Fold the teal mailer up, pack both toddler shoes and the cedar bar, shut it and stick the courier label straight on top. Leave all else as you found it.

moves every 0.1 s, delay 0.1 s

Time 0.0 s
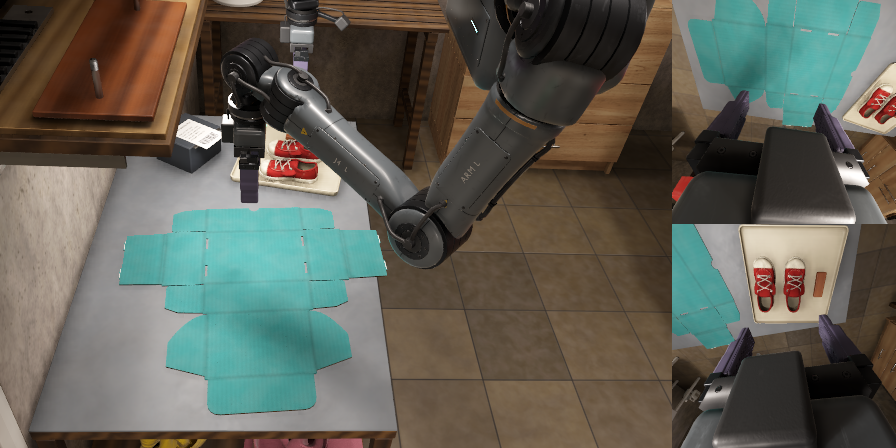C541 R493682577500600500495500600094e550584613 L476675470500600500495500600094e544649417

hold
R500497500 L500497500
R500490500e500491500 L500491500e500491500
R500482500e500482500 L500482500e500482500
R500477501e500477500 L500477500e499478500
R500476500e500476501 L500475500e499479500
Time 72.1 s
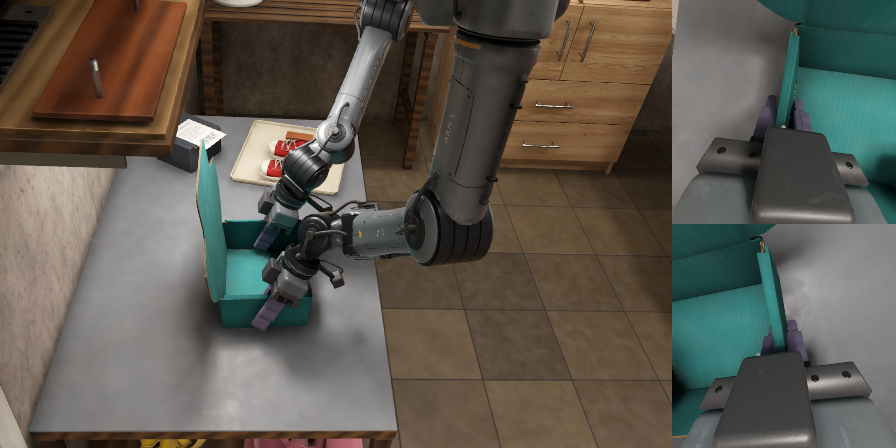C541 R478738499459591496490500599013e536634563 L481737445451584477490521597024e545635403

hold
hold
hold
hold
R498497502505500503510 L499501499495500502500
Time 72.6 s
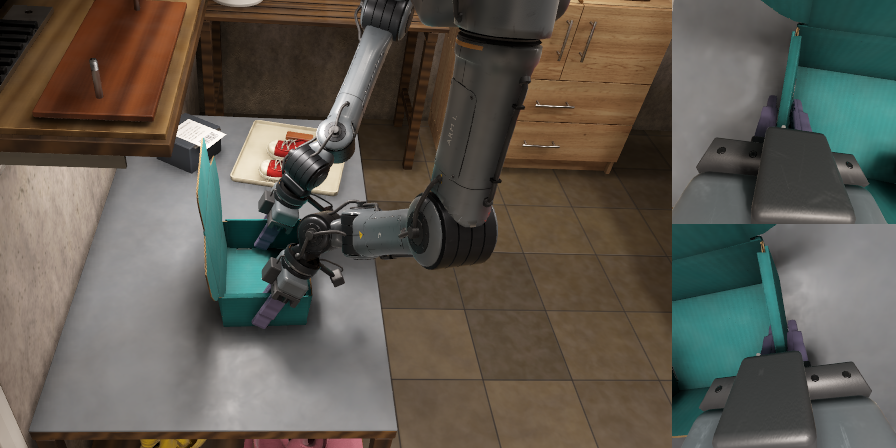C541 R478738499459591496490500600013e536634563 L481736446451585479490518598021e546635401

R495493504510500506507 L498501499494501503500
R494493504512499508500 L499503498494500502500
R494494503512499509500 L499507498
R496497504510500506500 L500509497
R497497502506500504500 L500511497
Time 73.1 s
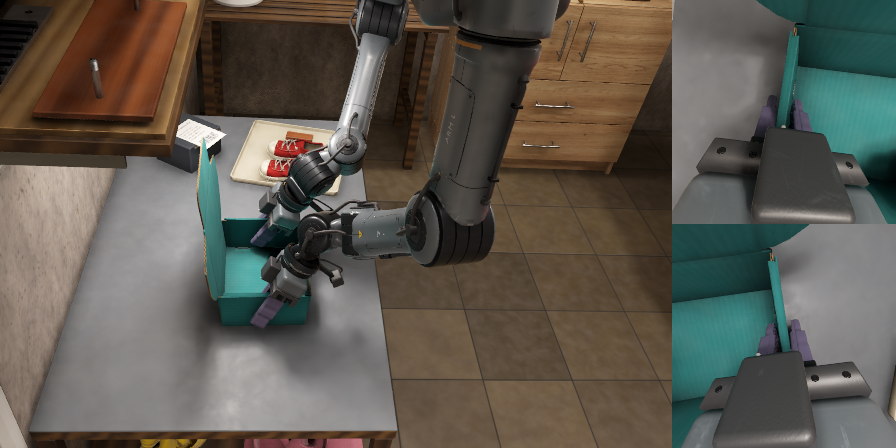C541 R475736501449585509490483598021e533635558 L481737446451584479492519598022e545635402

R497498501 L500512497
R498499501502500501500 L501514497
R499501501502501501497
R499504501
R499508501501500500500
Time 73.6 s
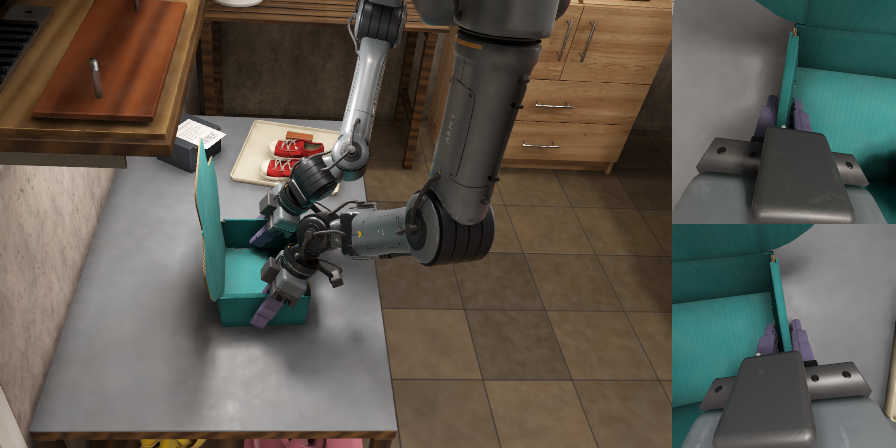C541 R475735501446584512490480597023e532635555 L480737446450584479491519598022e545635403

R500511501 L501514498
R500512501501500500505
R500513501
R500513501
hold
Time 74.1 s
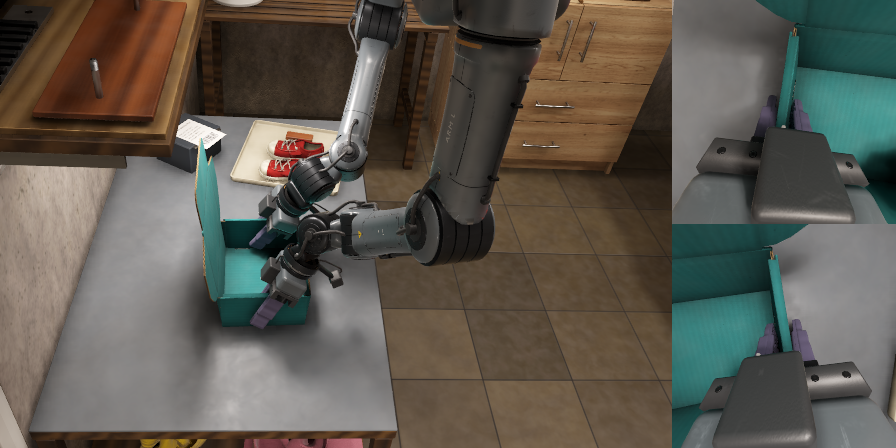C541 R475737501448585511490481598024e533635555 L480737446450584479491519598022e545635403

hold
hold
R498508502 L500511498
R498505504 L500508498
R498502505503500502500 L500505497
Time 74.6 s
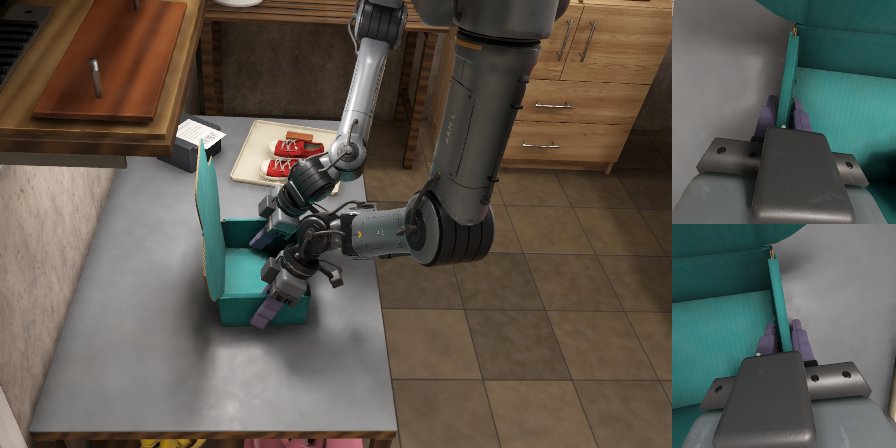C541 R475737501448585511490481598023e533636555 L480737446450584479491519598022e545635403

R497500505 L500503496494499502500
R497499506503499503500 L500502496
R497499506 L500501495
R499500506503500501500 L500502494494500501500
hold
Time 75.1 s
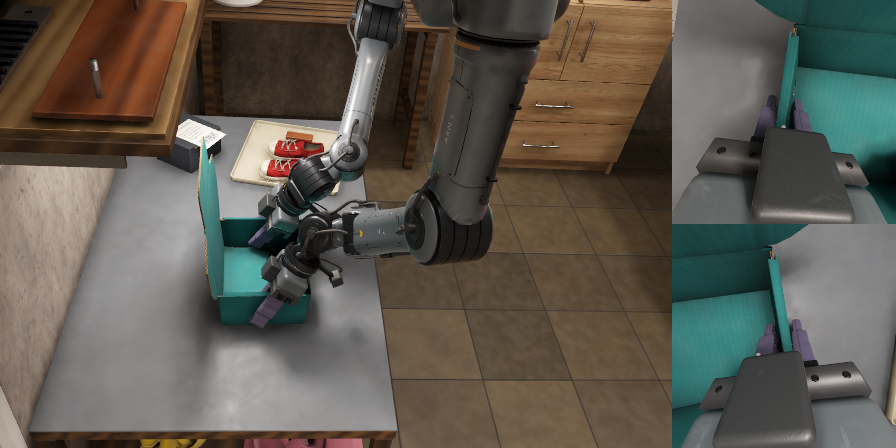C541 R474736501447584512490480597024e532636555 L480736446449583478490520598023e545636403

R500503505 L500505494
R500506504 L501507494
R500508504 L501509494
R500509504502501502500 L501511495
R500510504 L501512495495500503500
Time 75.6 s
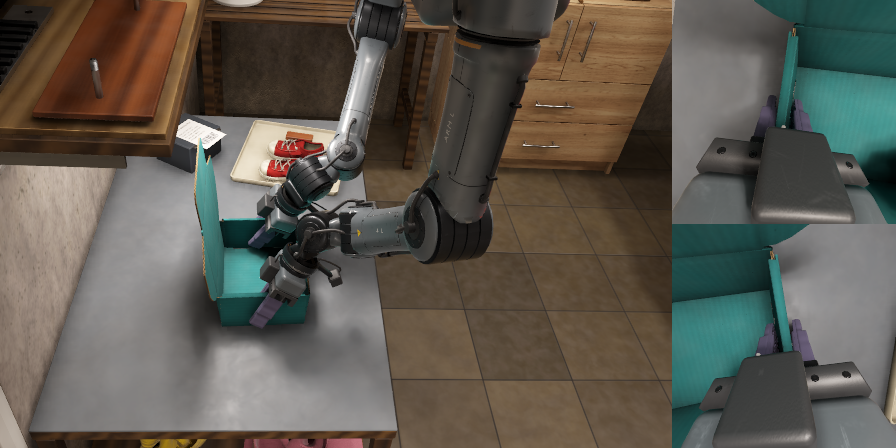C541 R474737501448585512489480597024e532635555 L480737446451584478491520597023e545635404

R501512504 L501513495
L501514495
hold
hold
hold
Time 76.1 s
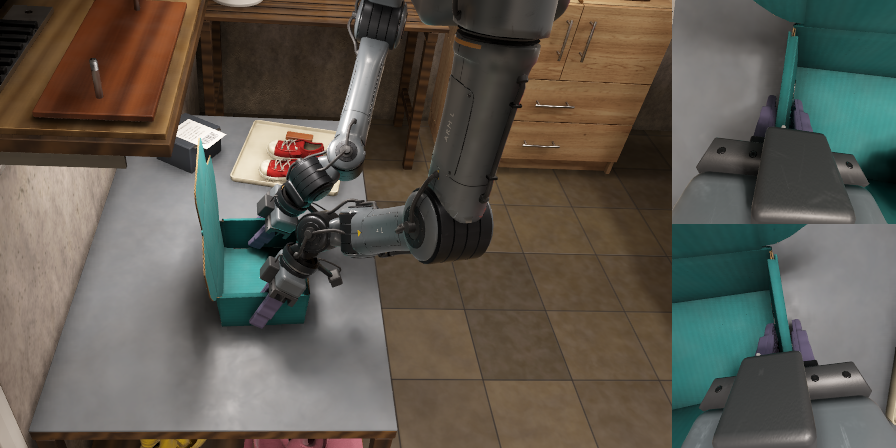C541 R474737501448585512490480598023e533635555 L480737446450584478491520598023e545635404

L501507497495500502540
L501501499497499502540
L503499501502499497540
L505497503508498493540e506496485
L504494501509499495540
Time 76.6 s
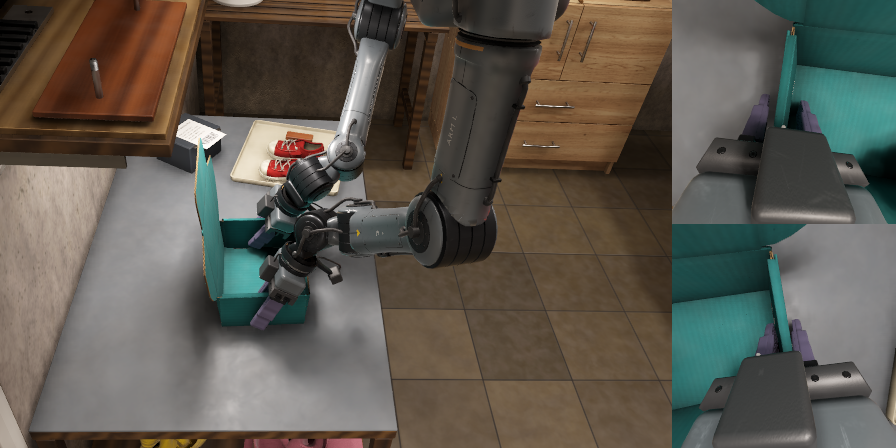C541 R474737501448585512490480598023e533636555 L481737447454587482491516598048e546636402

L501488500507500499529
L501475502508500499500
L502461503509501498500
L504456505511505494500
L505457510513510490500e527490480
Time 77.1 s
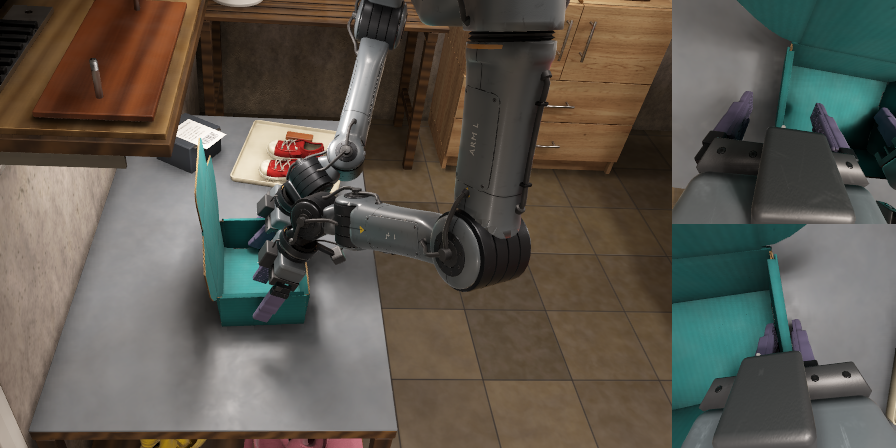C541 R474737501448585512490480598023e533636555 L482723449459591498492499600084e553632390

L504466510508519491500e523494492
L502482512500532495500
L500494514496540499500
L499498513494542500500
L500501512494542500500
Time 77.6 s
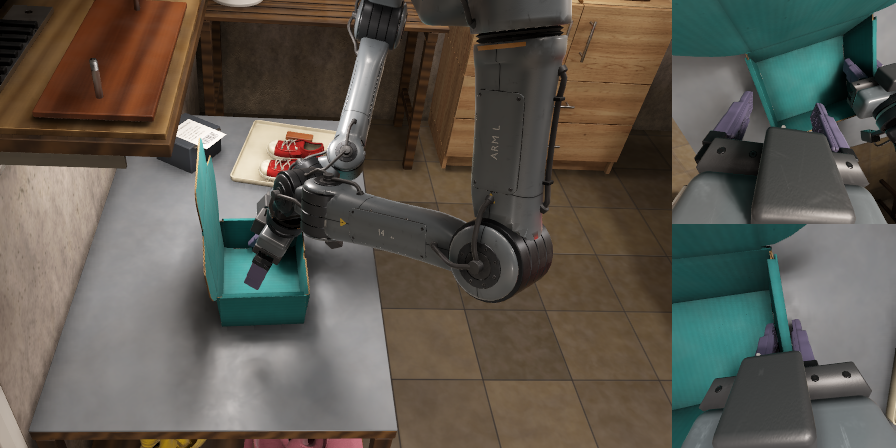C541 R474737501448585512490480598023e533636554 L483711456475595519543493590084e557629384

L498502512494542500500
L499504510494541500500
L499506508495541501500
L499507506496537501500
L499506505497530500500
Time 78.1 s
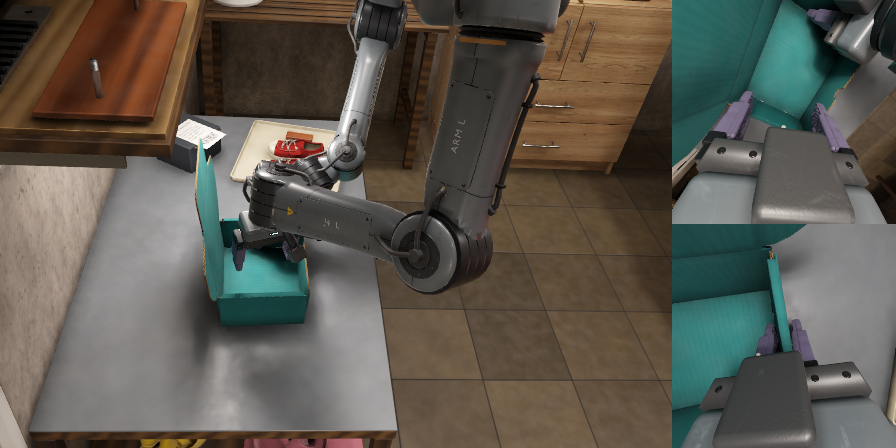C541 R474737501448585512490480598024e533636554 L482713461490597522594502533084e540630386

L500504503498519500500
L500502500499508500500
hold
hold
R501511504502500502510
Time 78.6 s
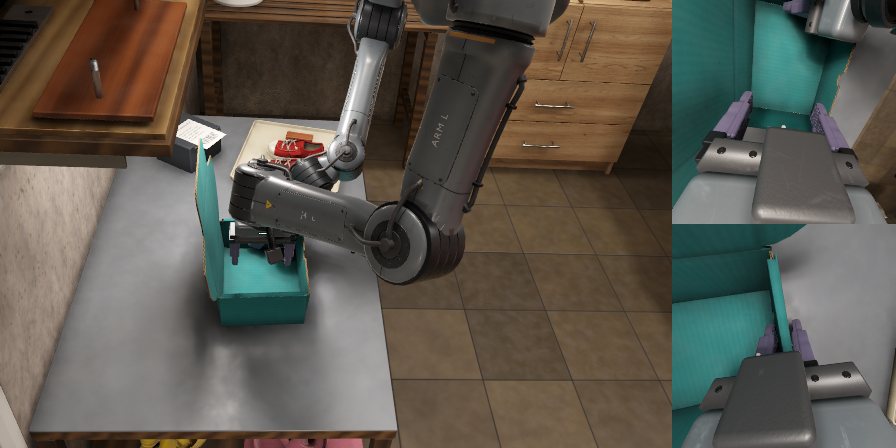C541 R474737501448585512490480598024e533636554 L481714463496598522600502509084e532630388

R501511504502500502508
hold
hold
L501500500
hold
